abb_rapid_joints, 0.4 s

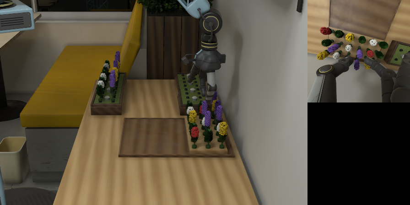R joints 40 65 2 71 -3 44 -108, 696 -512 177, -1 0 -100, 33 94 0, 30, tips 0 -28 176, 30 124 157, 0 26 178, -30 124 158. Torso joints 749. Base. Camera -223 -1707 780, 46 80 -39, 87 -50 0
MoveAbsJ [39.9,65.1,2.1,71.4,-3.0,44.1,-107.6], vmax, fine, tool0;
g_MoveTo 30.0;
Set_thumb [0.0,-27.6,175.6];
Set_index [30.3,124.4,157.3];
Set_middle [0.0,25.7,177.6];
Set_ring [-30.3,124.0,157.7];
Set_torso [748.7];
Set_base [0.0,0.0,0.0];

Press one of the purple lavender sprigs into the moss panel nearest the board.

MoveAbsJ [39.7,66.3,2.1,71.3,-3.1,43.0,-107.3], vmax, fine, tool0;
g_MoveTo 30.5;
Set_thumb [0.0,-27.8,175.7];
Set_index [30.3,124.9,157.1];
Set_middle [0.0,26.3,177.6];
Set_ring [-30.3,124.8,157.2];
Set_base [0.3,0.0,0.0];
